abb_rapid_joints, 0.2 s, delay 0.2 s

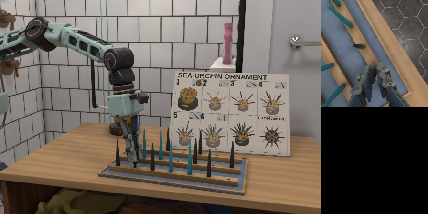R joints 19 68 -34 43 33 64 -8, 659 -379 64, 15 -11 -98, -57 -82 1, 11. Torso joints 374. Base. Camera 685 -1342 425, 5 97 -22, 100 -5 0
MoveAbsJ [19.0,68.4,-33.6,43.4,33.5,64.1,-8.1], vmax, fine, tool0;
g_MoveTo 10.6;
Set_torso [374.2];
Set_base [0.0,0.0,0.0];

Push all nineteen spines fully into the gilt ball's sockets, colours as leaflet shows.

MoveAbsJ [17.1,59.6,-33.5,49.0,32.3,67.2,-8.0], vmax, fine, tool0;
g_MoveTo 0.4;
Set_base [-0.1,-0.2,0.0];
